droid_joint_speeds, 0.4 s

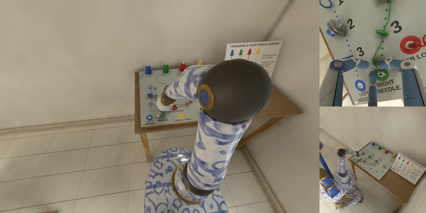R joints -15 7 -6 134 17 17 142, 462 85 801, 38 14 -91, -77 -50 -40, 21, tips 0 -19 132, 16 9 133, -16 9 133. Torso joints 367. Base. Head -6 51. Camera 15 142 1386, 62 -7 -78, -11 -99 0

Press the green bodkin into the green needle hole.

[-0.02, 0.05, 0.02, -0.18, -0.32, 0.31, -0.34, 0.85, 0.000, 0.000, 0.000, 0.000, 0.000, 0.000, 0.000, 0.000, 0.000, 0.000, 0.000, 0.000, 0.000, 0.00, 0.00]
